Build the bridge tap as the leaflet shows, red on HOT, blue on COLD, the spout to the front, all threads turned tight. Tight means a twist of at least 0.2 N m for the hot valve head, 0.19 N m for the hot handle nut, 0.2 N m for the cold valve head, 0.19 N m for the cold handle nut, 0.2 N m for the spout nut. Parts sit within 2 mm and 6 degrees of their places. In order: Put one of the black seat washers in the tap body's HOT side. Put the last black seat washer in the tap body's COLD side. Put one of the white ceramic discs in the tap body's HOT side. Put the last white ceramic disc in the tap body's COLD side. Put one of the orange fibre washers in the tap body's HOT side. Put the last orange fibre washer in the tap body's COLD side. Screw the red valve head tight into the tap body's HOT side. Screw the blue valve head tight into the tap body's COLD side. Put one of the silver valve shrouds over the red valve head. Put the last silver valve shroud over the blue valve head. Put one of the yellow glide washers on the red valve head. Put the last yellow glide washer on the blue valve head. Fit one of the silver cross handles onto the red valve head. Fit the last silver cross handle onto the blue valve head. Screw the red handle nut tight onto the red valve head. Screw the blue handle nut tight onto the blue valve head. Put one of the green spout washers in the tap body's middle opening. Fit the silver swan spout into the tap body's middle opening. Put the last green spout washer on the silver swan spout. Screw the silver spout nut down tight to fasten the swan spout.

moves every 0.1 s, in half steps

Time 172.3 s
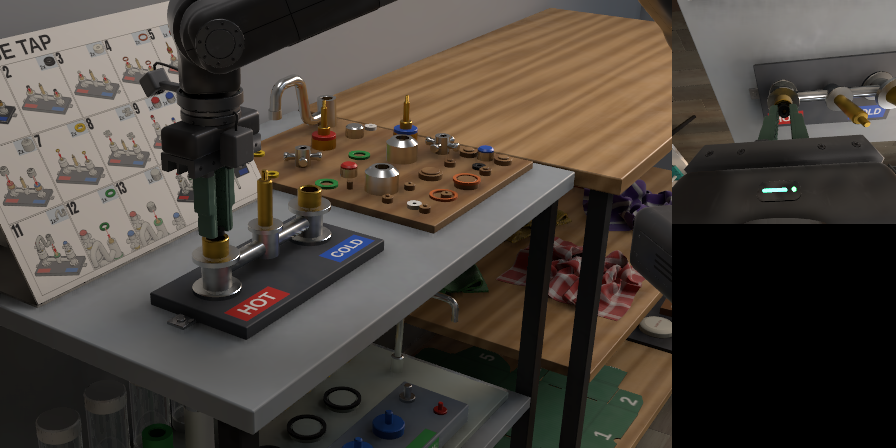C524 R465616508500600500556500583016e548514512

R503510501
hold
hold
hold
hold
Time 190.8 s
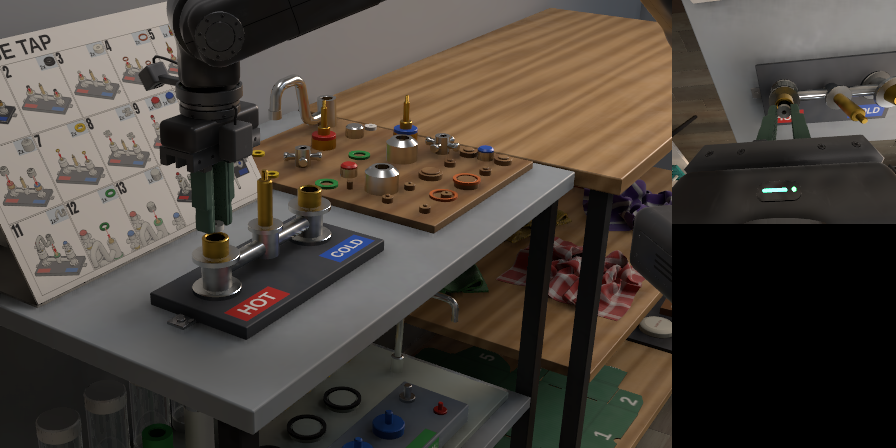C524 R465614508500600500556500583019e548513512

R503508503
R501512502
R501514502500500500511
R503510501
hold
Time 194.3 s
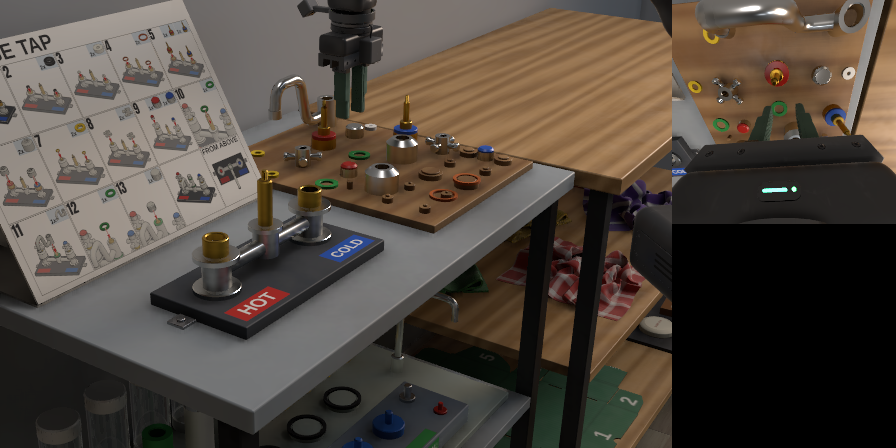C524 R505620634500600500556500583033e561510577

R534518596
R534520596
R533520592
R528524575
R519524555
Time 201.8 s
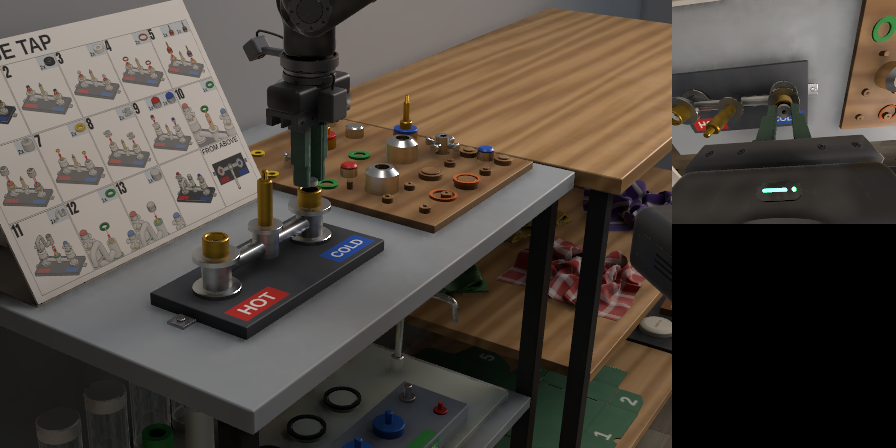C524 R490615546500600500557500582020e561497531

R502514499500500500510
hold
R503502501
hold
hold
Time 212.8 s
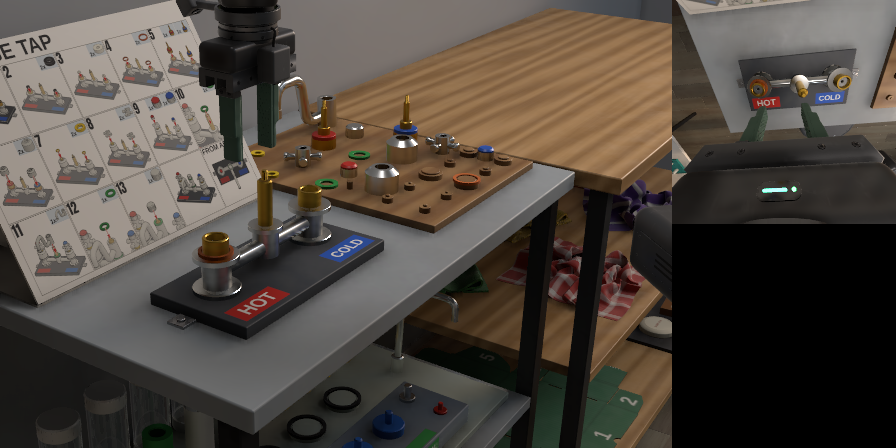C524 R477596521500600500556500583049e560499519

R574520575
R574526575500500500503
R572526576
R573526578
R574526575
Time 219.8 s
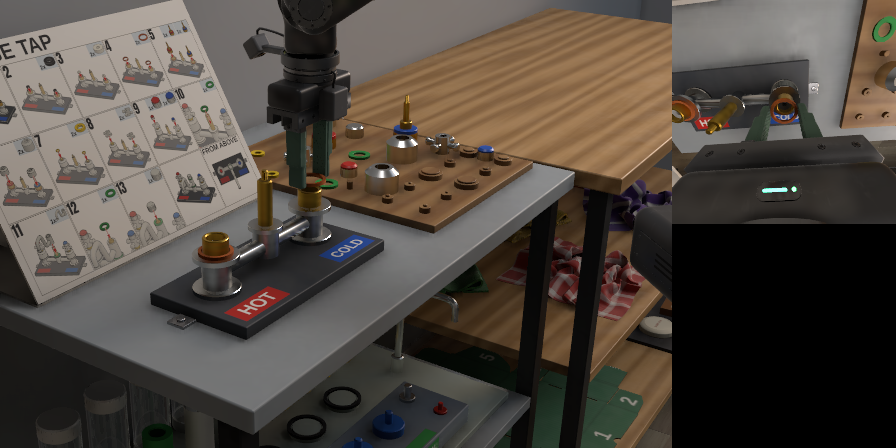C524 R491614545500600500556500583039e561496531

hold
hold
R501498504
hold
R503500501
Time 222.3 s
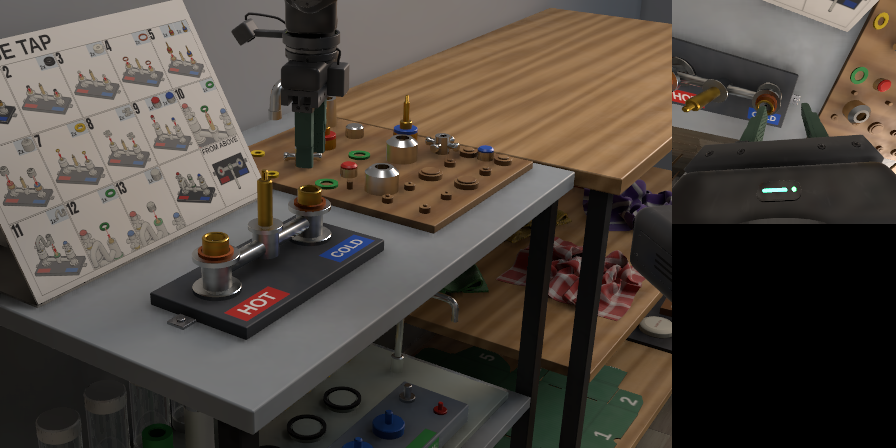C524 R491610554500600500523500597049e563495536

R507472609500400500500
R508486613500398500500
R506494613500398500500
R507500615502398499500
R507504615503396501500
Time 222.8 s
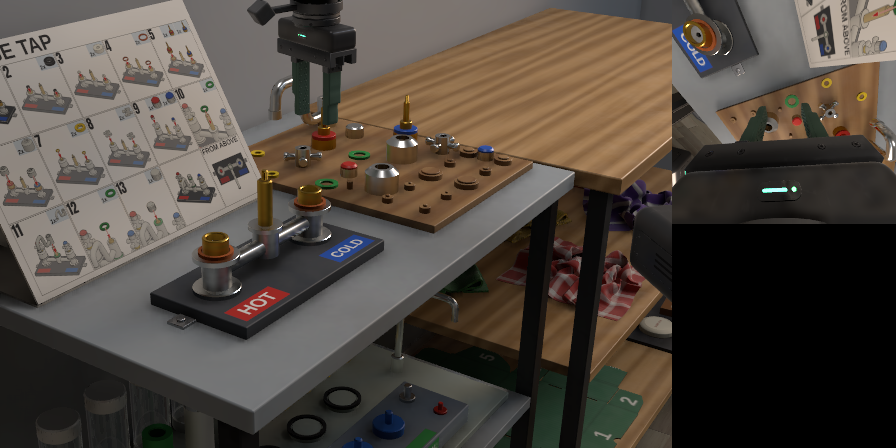C524 R492606588500600500427500569049e562497551

R508506613501396502500
R508506613500398500500
R508506613502398499500
R505508611503396501500
R507508609501396502500
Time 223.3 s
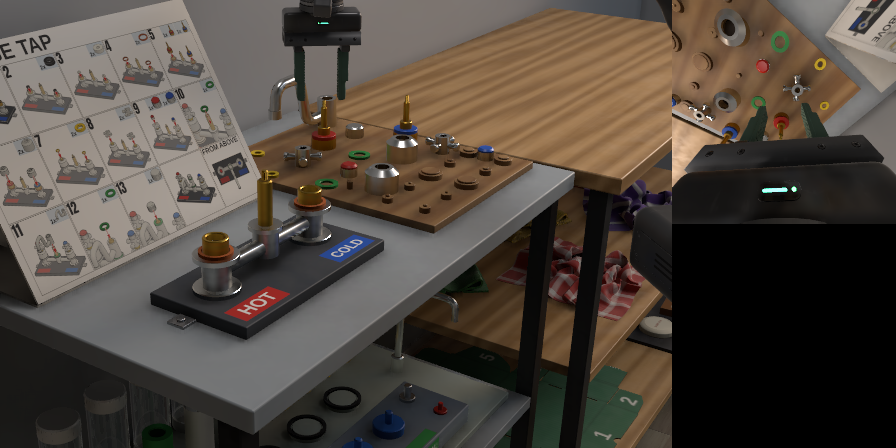C524 R493608616500600500401500488049e559506567

R507510605500400500500
R505512584502416499500
R503514558503436501500
R503506529501464502500
hold
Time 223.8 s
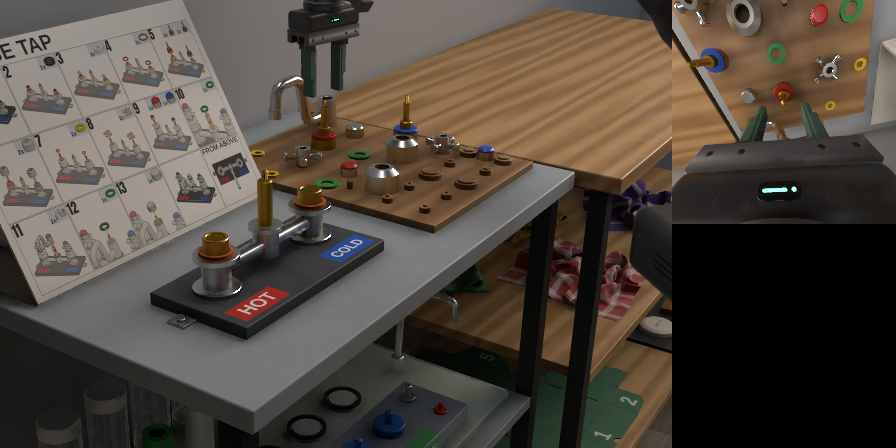C524 R494612636500600499430500428049e557515579

hold
R503498497
R504502499
R503520497
R503542497
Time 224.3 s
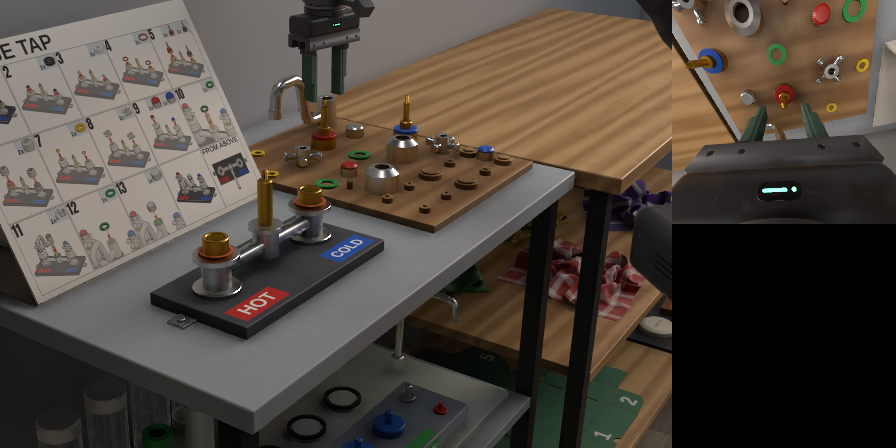C524 R494614636500600500430500428049e556516579

R501566497
R501578497
R503568497
R503548497
R504528499
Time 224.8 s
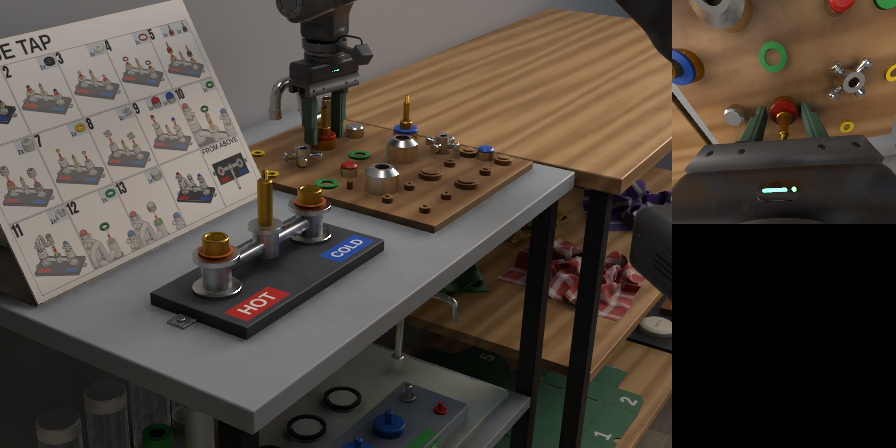C524 R494632635500600500430500428049e552524582

R502514499
R502504499
hold
hold
R501498497500500500460
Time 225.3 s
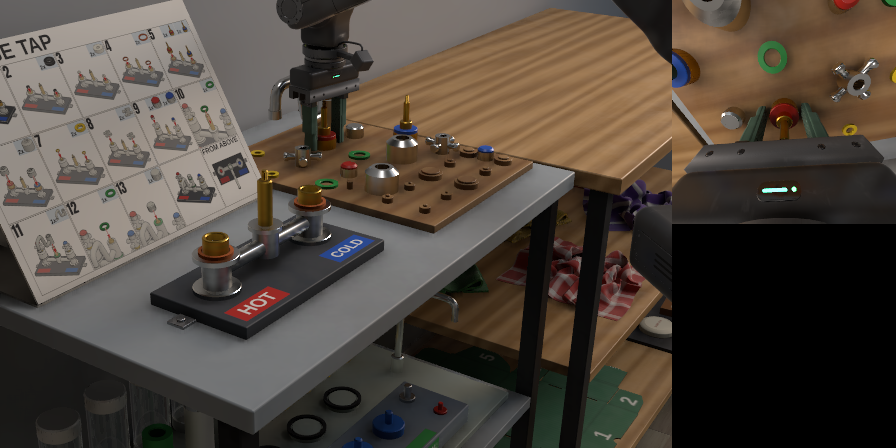C524 R494634636500600500430500428049e552525582

R502498499500500500460
R502498499500500500460
R502498499500500500460
hold
hold
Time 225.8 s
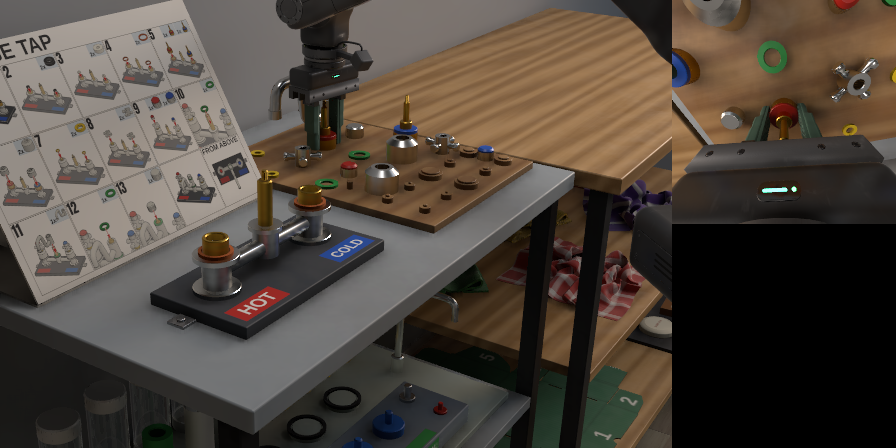C524 R494634636500600500430500428038e551525582

hold
hold
hold
hold
hold
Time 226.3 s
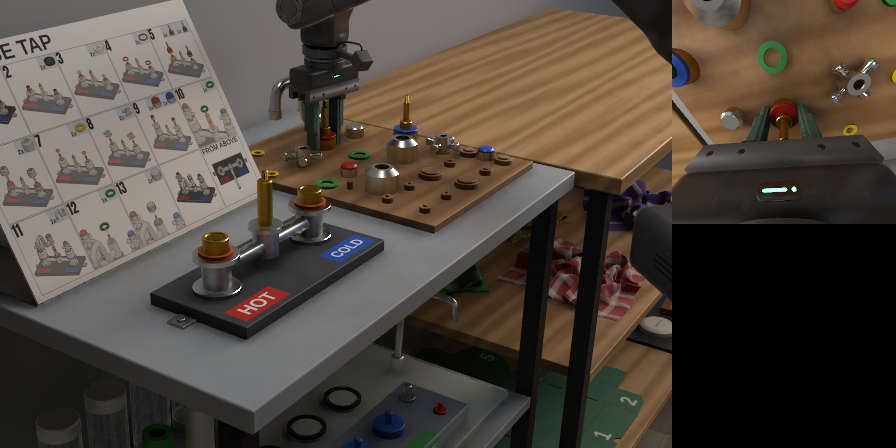C524 R494634636500600500430500428038e551525582

R501496497
hold
hold
R503496497
hold
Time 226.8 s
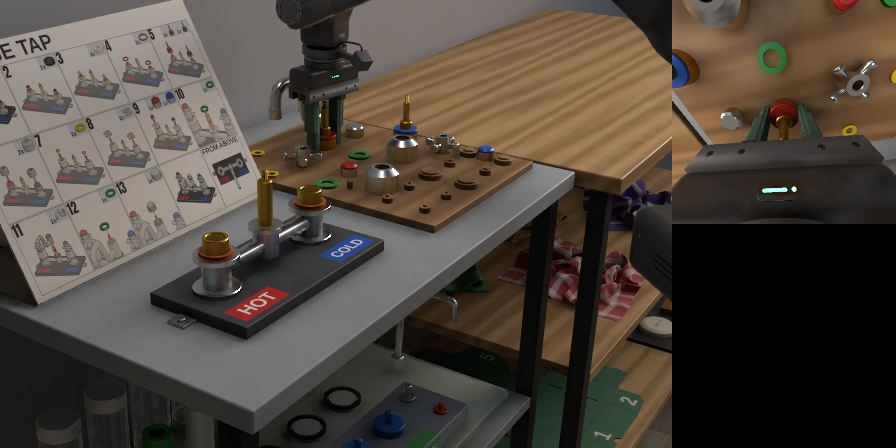C524 R494634635500600500430500428038e551525582

hold
R502488499
R501478497
R499462490501498502500
R497446476501494502500
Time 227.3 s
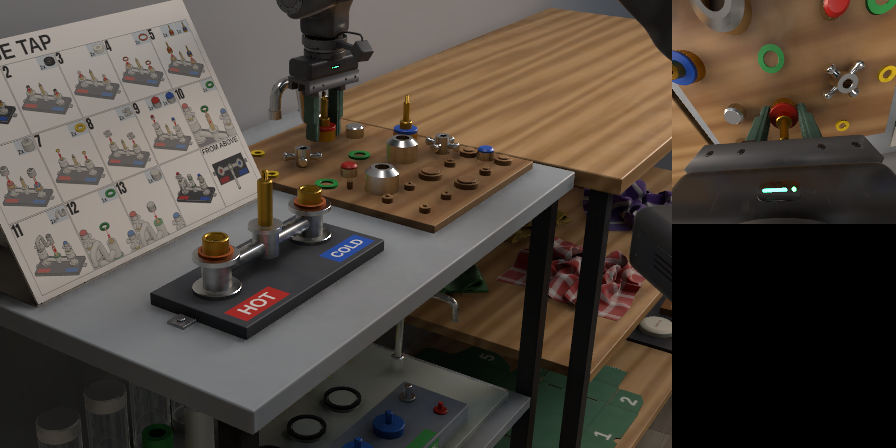C524 R494628634500600500431500428038e553522581

R490434449500488500500
R484434423499482498500
R482442407500482500500
R482452401500482500500
R479458398500480500500
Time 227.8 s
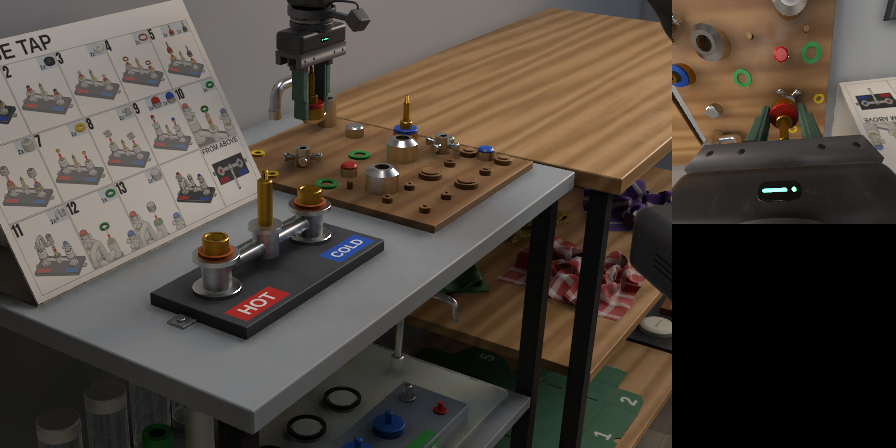C524 R489613611500600500444500417038e555510567

R478464396500480500500
R477468394500482500500
R477470394500482500500
R477474394498482501500
R477474394498482501500
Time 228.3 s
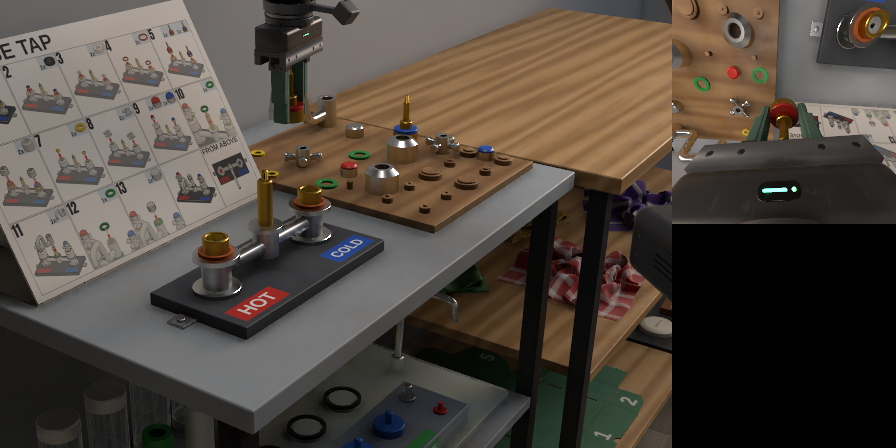C524 R482606583500600500459500409038e557503551

R477476394500480500500
R477476394500480500500
R477478394500482500500
R477478394498482501500
R477480394498480501500
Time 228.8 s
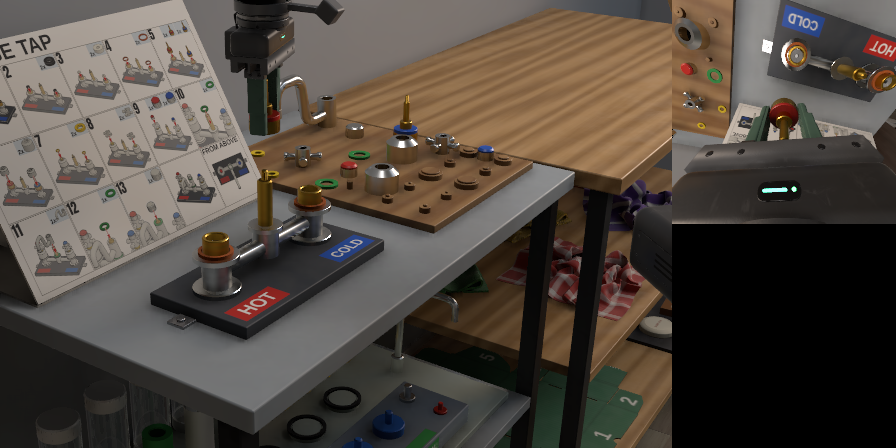C524 R476600554500600500477500403038e557500536

R477482394500480500500
R477488392500482500500
R477494392498482501500
R477502394498482501500
R478510396500482500500
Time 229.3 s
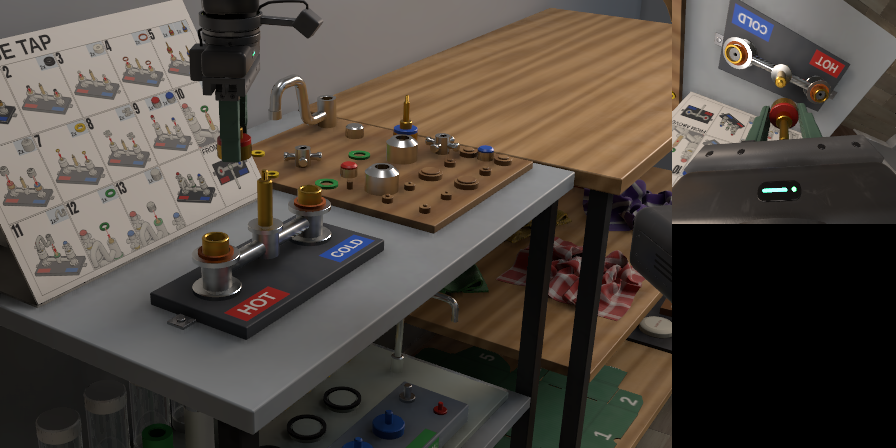C524 R470599527500600500493500400038e555503522

R480530402500482500500
R481548414498484501500
R489558445498488501500
R496556474
R500536494501498502500
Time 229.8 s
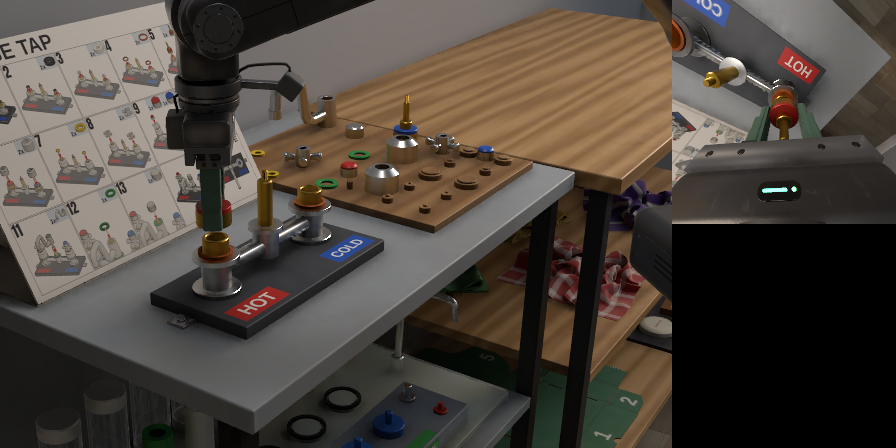C524 R465613508501600500505500400038e549512512

hold
hold
hold
hold
hold
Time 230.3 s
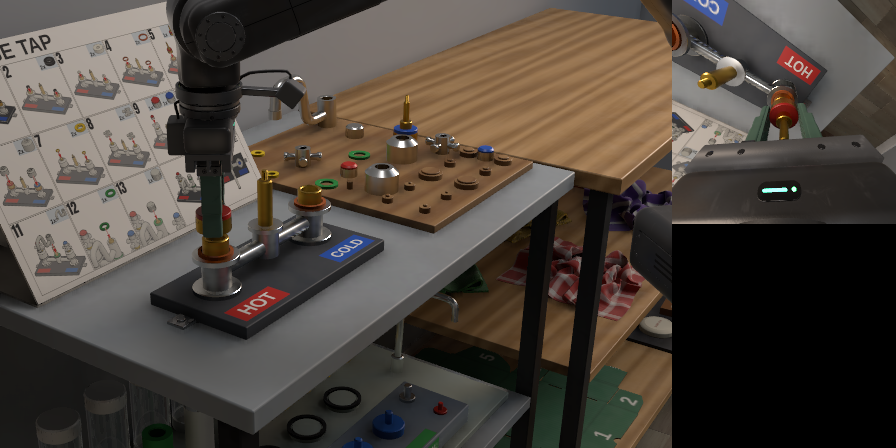C524 R465613508500600500505500400038e548513512

R501498504
R502498506
hold
hold
hold
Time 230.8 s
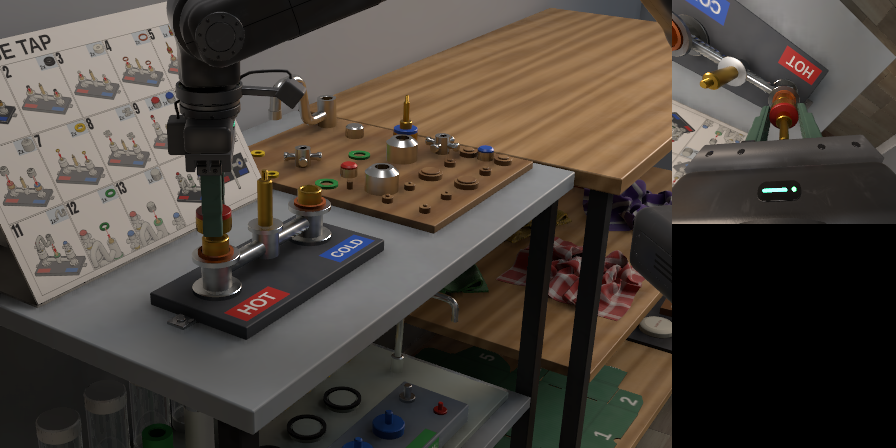C524 R465613508500600500505500400038e548513512

R503500501
R503504501
R503512501
R503516501
R503518501
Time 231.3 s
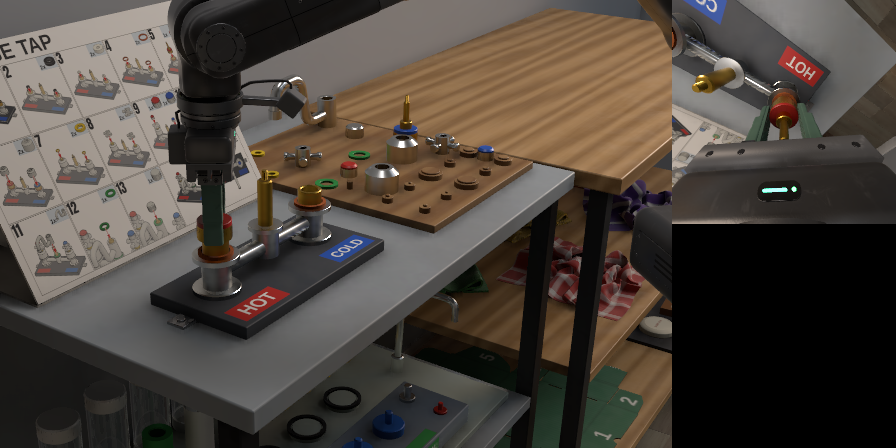C524 R465617508500600500505500400038e548514512

R501516502498508501500
R501508502498546501500
R501500502500588500500
R501498502500608500500
R501498502500612500500
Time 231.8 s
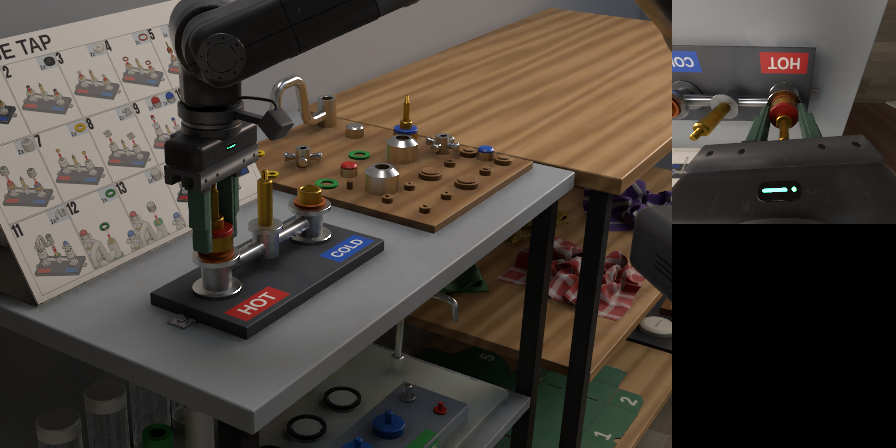C524 R465619508500600500443500418038e547515512

R501498502500612500500
R501498502500612500500
R503498501500612500500
R503498501500612500500
R503498501500612500500
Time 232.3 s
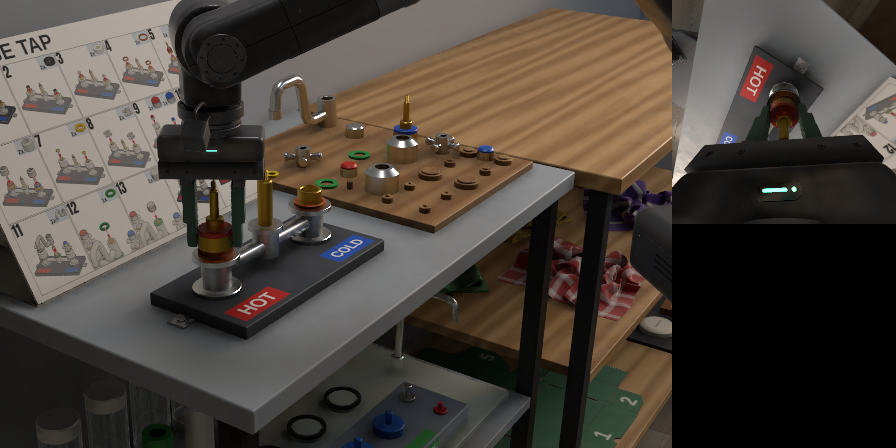C524 R465619508500600500400500508038e547515512

R503498501500612500500
R503498501500612500500
R503498501500612500500
R503498501500612500500
R503498501500612500500
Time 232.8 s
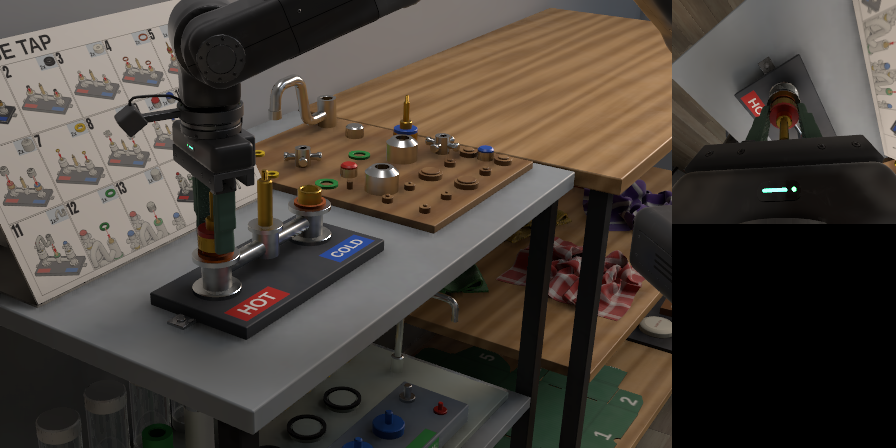C524 R465619508500600500458500591038e547515512

R503498501500612500500
R503498501500612500500
R502498499500612500500
R502498499500612500500
R502498499500612500500
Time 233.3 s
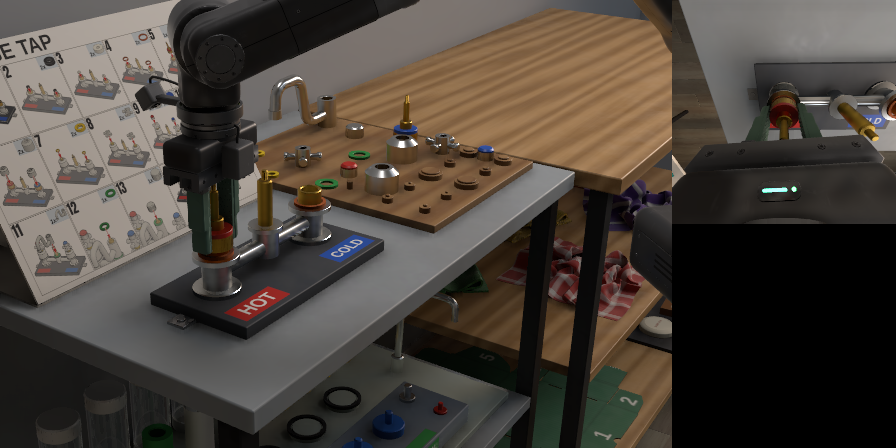C524 R465619508500600500558500581038e547515512

R502498499500612500500
R502498499500612500500
R502498499500612500500
R502498499500612500500
R502498499500612500500
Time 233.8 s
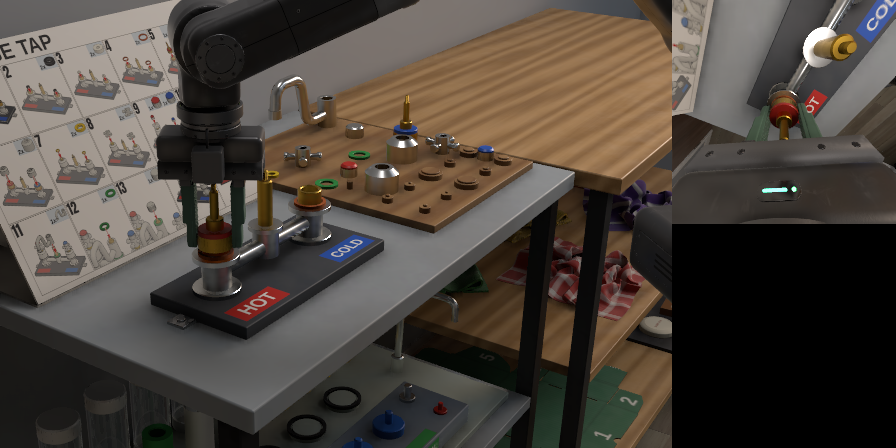C524 R465619508500600500600500500038e547515512

R502498499500612500500
R500498500500612500500
R500498500500612500500
R500500500500604500510
R500500500500564500507
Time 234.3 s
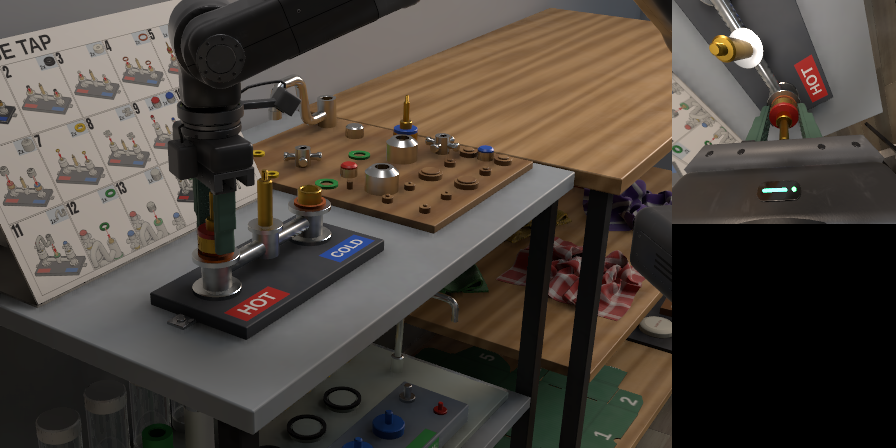C524 R465619508500600500546500411040e547515512

R500500500500522500500
hold
hold
hold
R503498501
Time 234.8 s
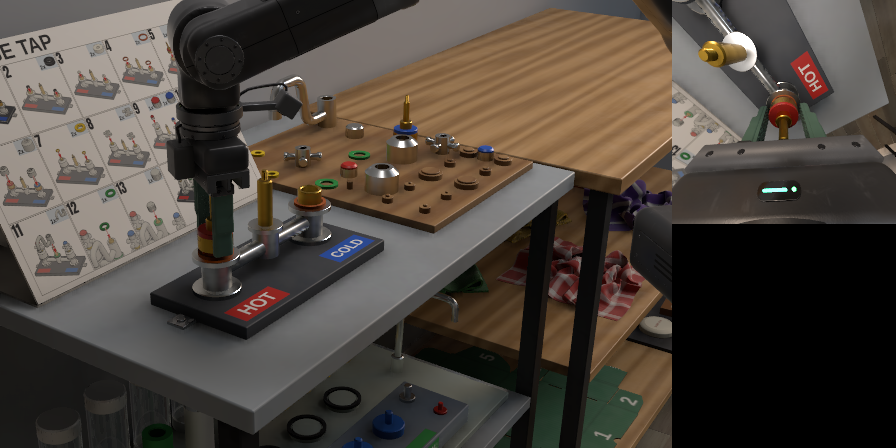C524 R465619508500600500542500409045e546515512

hold
hold
R503498501500450500500
R503496501500400500500
R503496501500382500500
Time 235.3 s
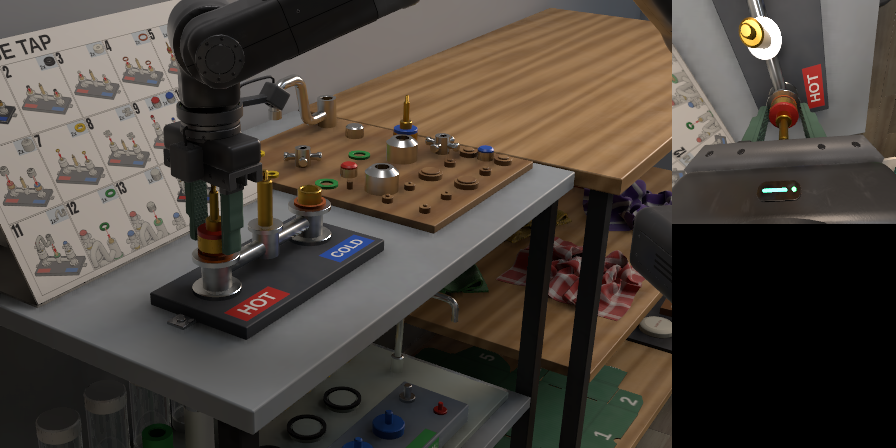C524 R465619508500600500579500439045e547515512

R501498502500382500500
R501498502500382500500
R503498501500380500500
R503496501500380500500
R503498501500382500500
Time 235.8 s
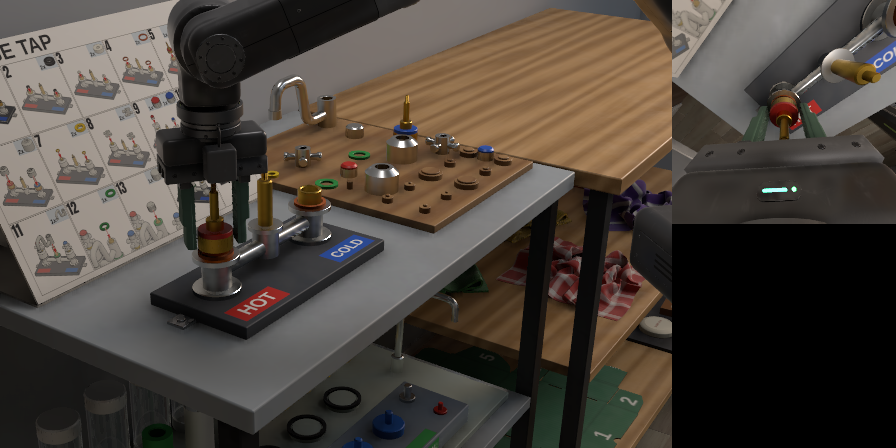C524 R465619508500600501589500545045e547515512

R503498501500382500500
R503498501500380500500
R503498501500380500500
R503498501499380498500
R501498502499380498500
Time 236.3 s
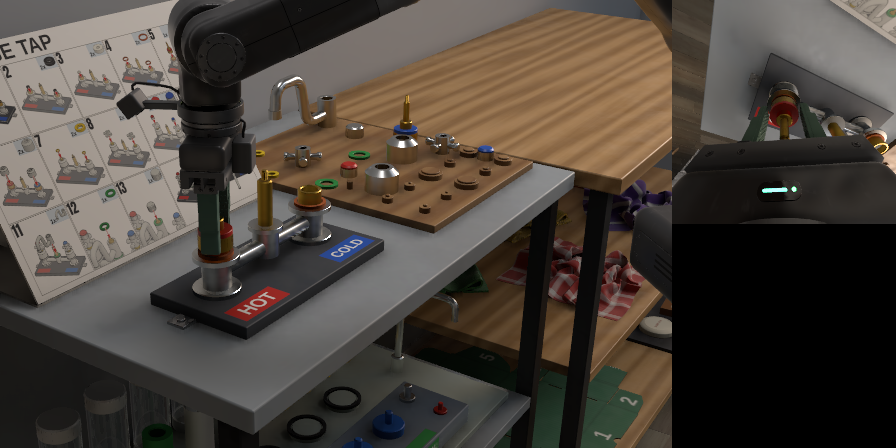C524 R465618508500600500498500600045e547515512

R501498502500382500500
R502498499500382500500
R502498499500380500500
R501500502500380500500
R501498502500382500500
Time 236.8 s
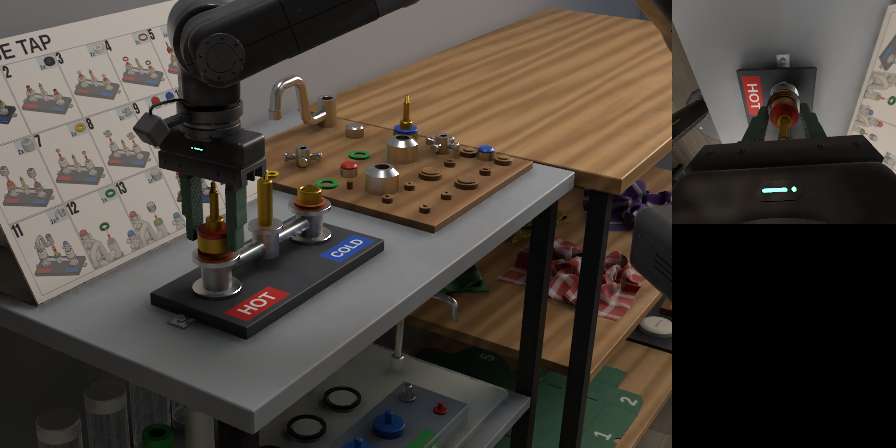C524 R465618508500600500409500541045e547515512

R503498501498382501500
R503498501498380501500
R503498501500380500500
R503498501500388500460
R500500500500430500460
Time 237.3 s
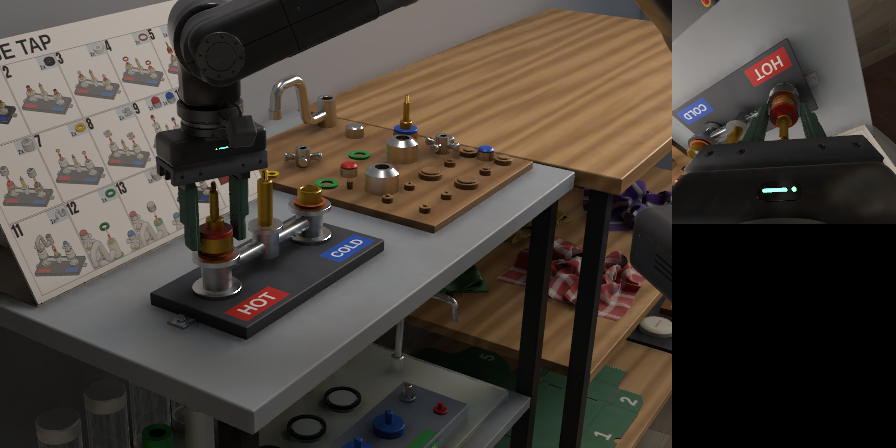C524 R465618508500600500419500441045e547515512

R501500502501476502460
R503498501501496502460
R502498499500500500490
R502498499498502501490
R502498499498510501490
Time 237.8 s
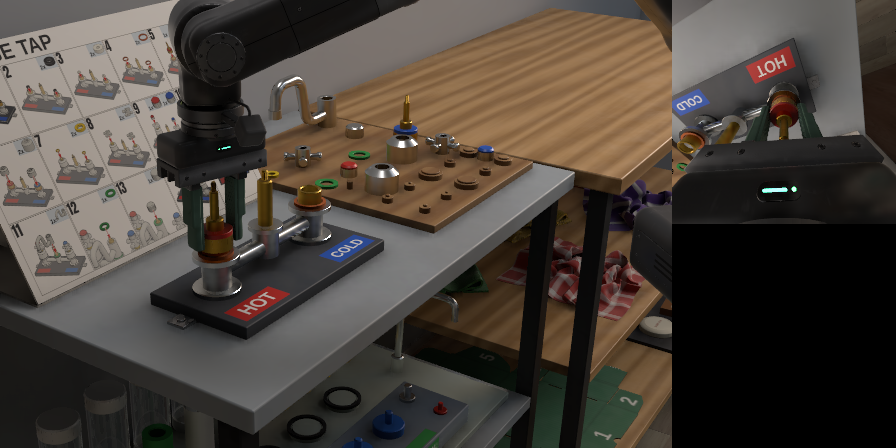C524 R465618508500600500421500438039e547515512

R500498500500550500500
R501498502500594500500
R503498501500616500500
R503498501500620500500
R502498499500620500500
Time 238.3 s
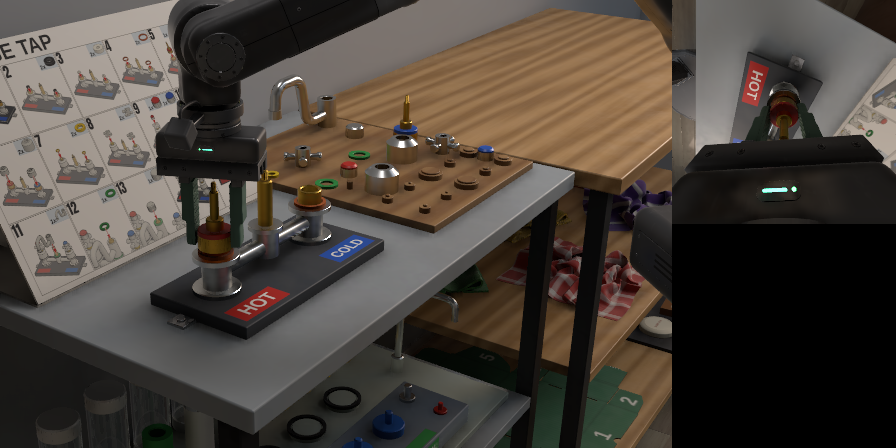C524 R465618508500600500403500525039e547515512

R502498499500620500500
R502498499500618500500
R503498501500618500500
R503498501500620500500
R503498501500620500500
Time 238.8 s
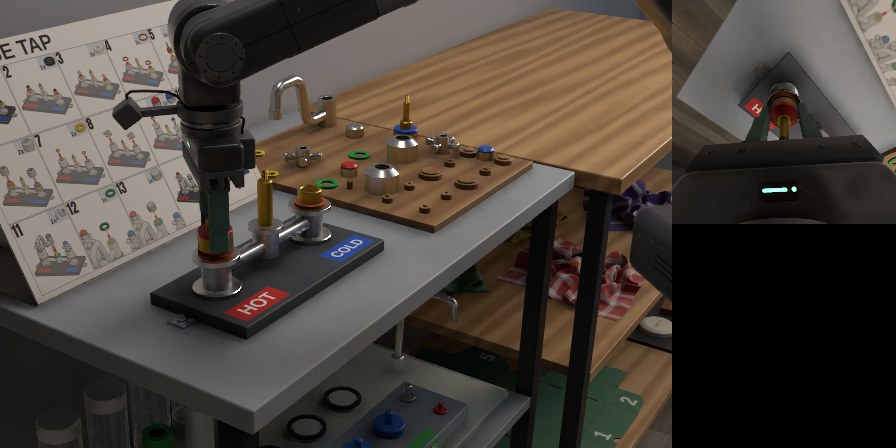C524 R465619508500600500481500598039e547515512

R502498499500620500500
R502498499500620500500
R502498499500620500500
R502498499500618500500
R502498499500618500500
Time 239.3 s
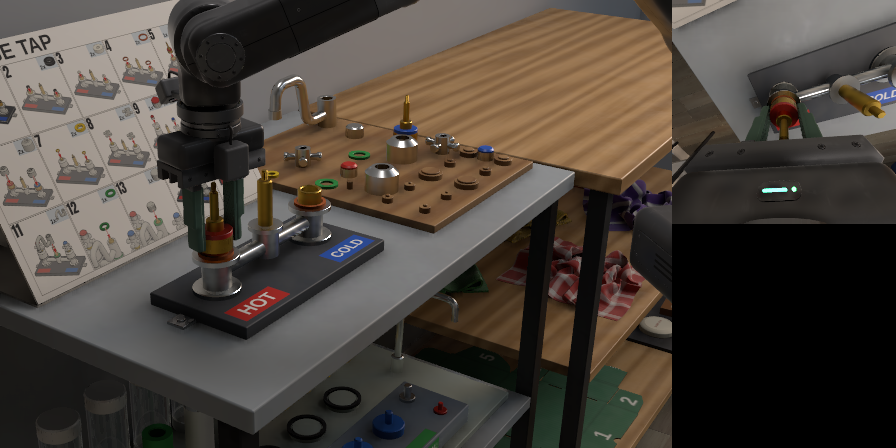C524 R465619508500600500580500560039e547515512

R502498499500620500500
R502498499500620500500
R502498499500620500500
R502498499500620500500
R502498499500618500500
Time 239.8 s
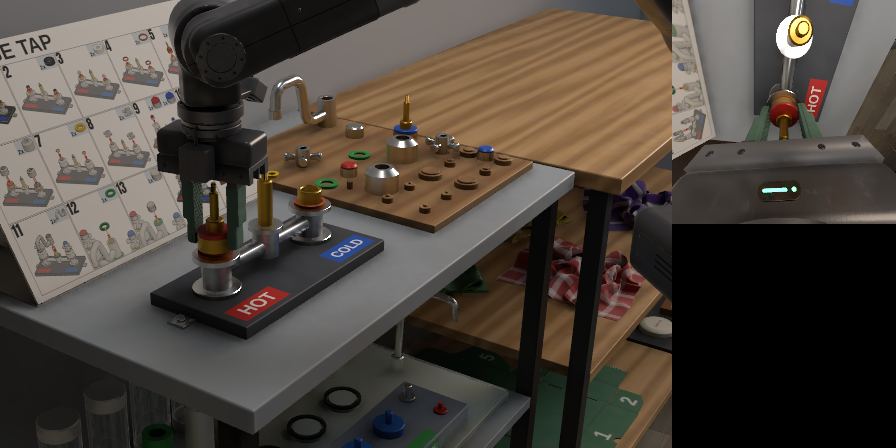C524 R465619508500600500588500453039e547515512

R502498499500618500500
R502498499500612500510
R502498499500570500506
R502498499500524500500
hold
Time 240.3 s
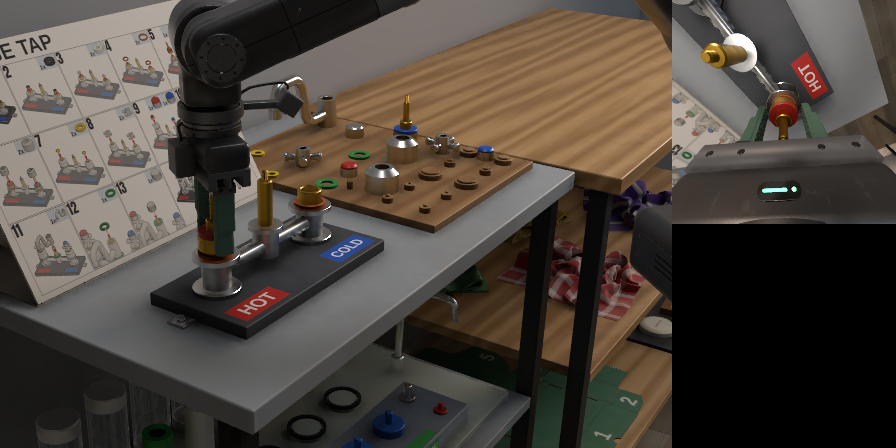C524 R465619508500600500542500409048e547515512

R503498501500500500500
hold
hold
hold
hold
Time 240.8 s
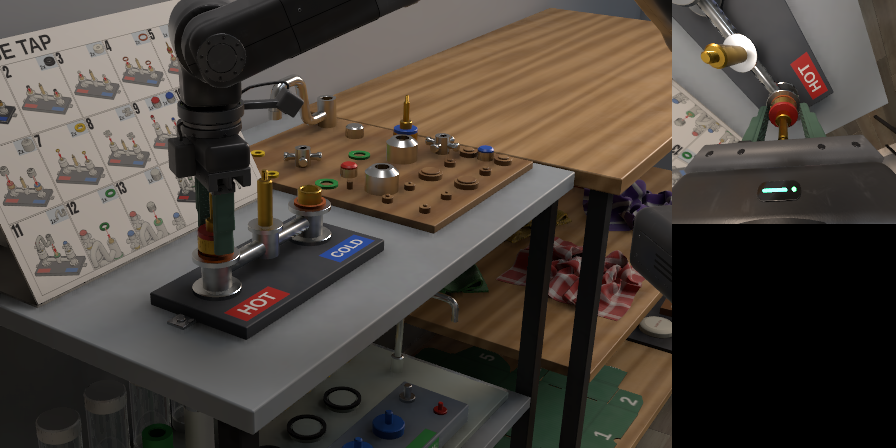C524 R465619508500600500542500409045e547515512

hold
R500500500500450500500
R500500500500400500500
R503498501500382500500
R503498501500382500500
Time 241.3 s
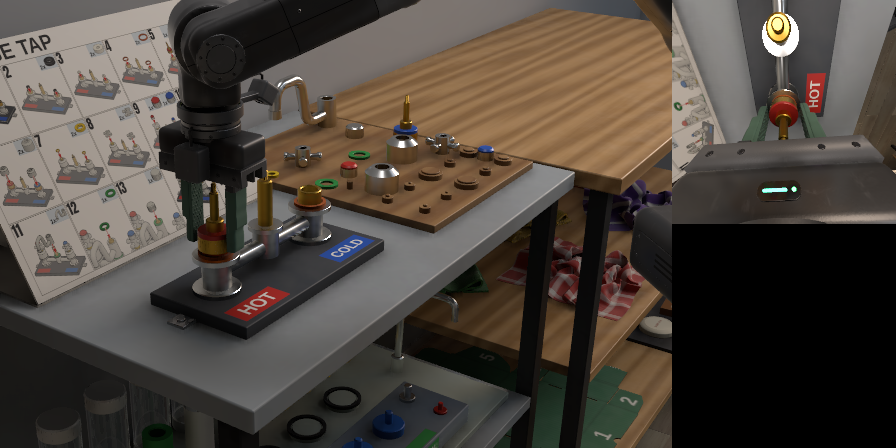C524 R465619508500600500591500458045e547515512

R503498501500380500500
R501500502500380500500
R501498502500380500500
R503498501499382498500
R503498501499382498500
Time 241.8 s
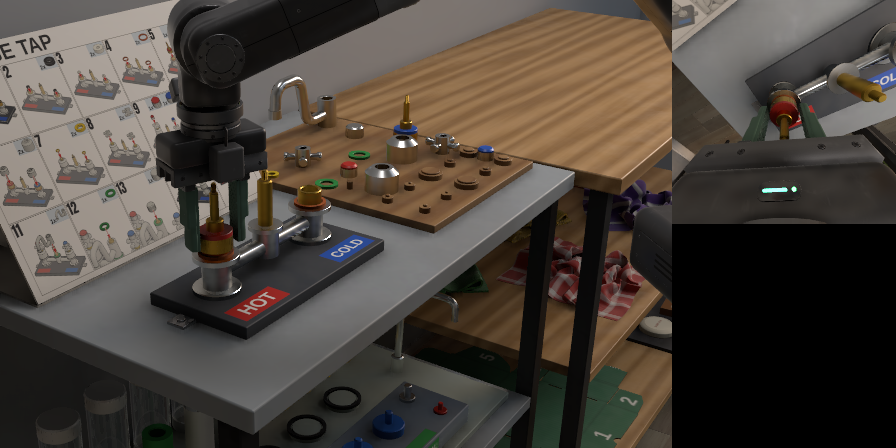C524 R465619508501600500577499564045e547515512

R501500502500380500500
R501498502500380500500
R503498501500380500500
R503498501498382501500
R502498499500382500500
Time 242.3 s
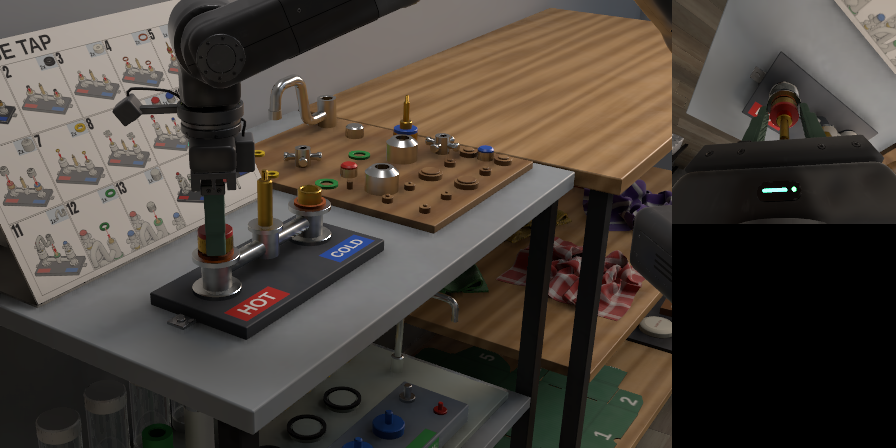C524 R465619508500600500476500597045e547515512

R503498501500380500500
R503500501500380500500
R501500502500382500500
R501498502500380500500
R503498501500380500500
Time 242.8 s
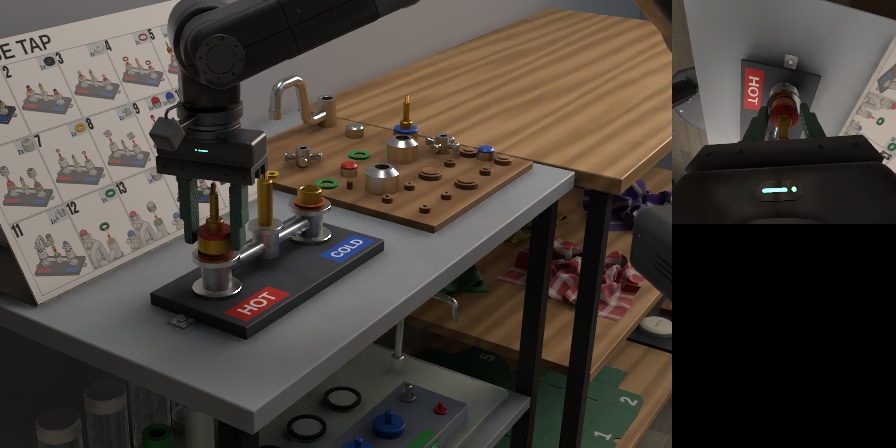C524 R465619508500600500402500520045e547515512

R503498501500382500500
R502498499500382500500
R500500500500388500460
R501500502498430501460
R503498501498476501460
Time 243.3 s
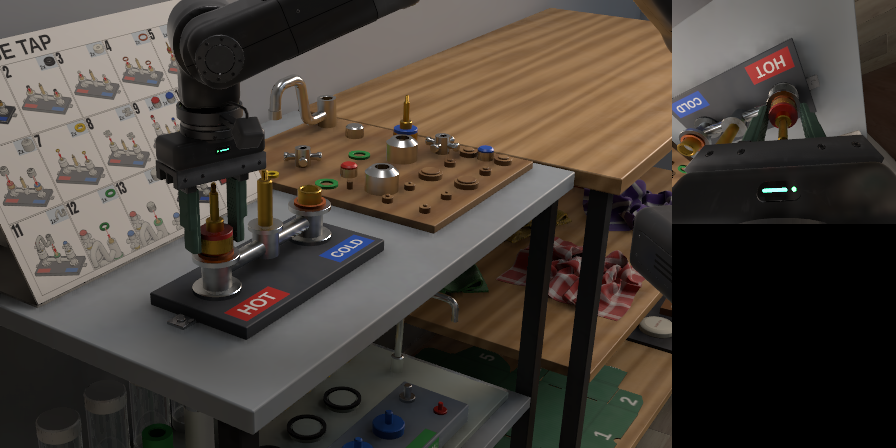C524 R465619508500600500421500438045e547515512

hold
hold
R501498502500500500490
R501498502501508502490
R501500502501550502490
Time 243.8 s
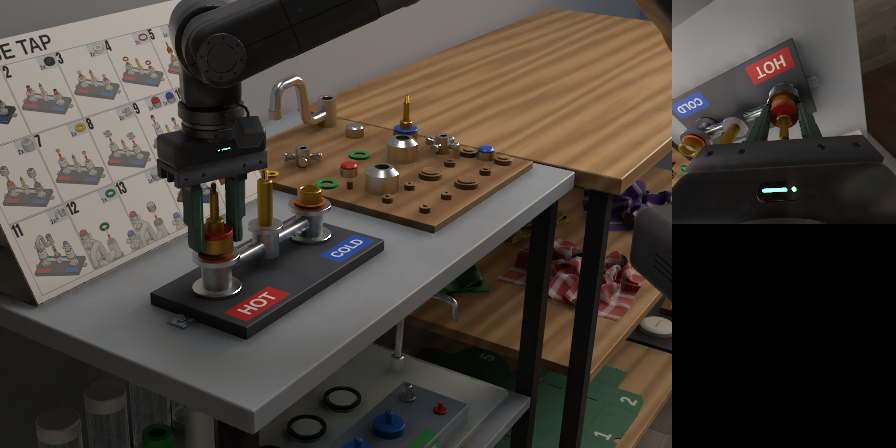C524 R465619508500600500417500444038e547515512

R501500502500594500500
R501500502500614500500
R501500502500618500500
R503500501500620500500
R503500501500620500500
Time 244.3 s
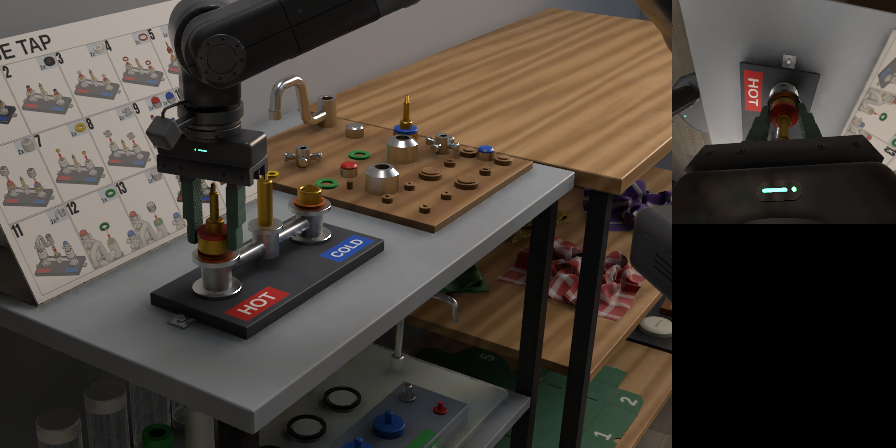C524 R465619508500600500411500546038e547515512

R503500501500620500500
R503500501500620500500
R503500501500620500500
R503500501500620500500
R503500501500618500500
